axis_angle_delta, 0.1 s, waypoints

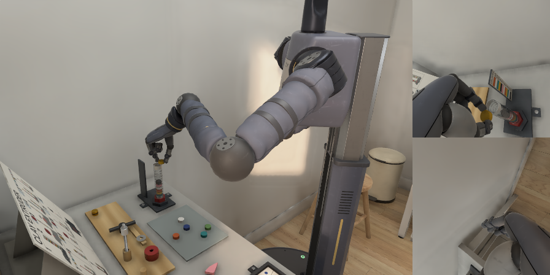R 272 -201 95, 94 32 11, 20 -25 -95, 96, tips 15 -12 123, 21 106 124, 4 106 125, -13 107 122, -28 104 102. L 515 128 187, 0 0 -100, -99 17 0, 7, tips 15 -31 125, 15 -61 126, 7 -44 65, -10 -42 58, -22 -42 52. Base. Camera 279 1027 638, 9 -92 -38, -100 -10 0

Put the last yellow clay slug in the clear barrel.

right position: 0.0 0.0 0.0; rotation: -0.22 -0.97 0.10 0.3; thumb: 0.0 0.0 0.0
left position: 1.7 -1.2 -1.1; rotation: -0.83 0.18 -0.52 0.4; gripper: 0.0; thumb: 0.1 -0.9 -0.2; index: 0.1 0.8 -0.2; middle: 0.0 0.0 0.0; ring: 0.1 0.0 0.0; little: 0.0 0.0 0.0
base: 0.0 0.0 0.0
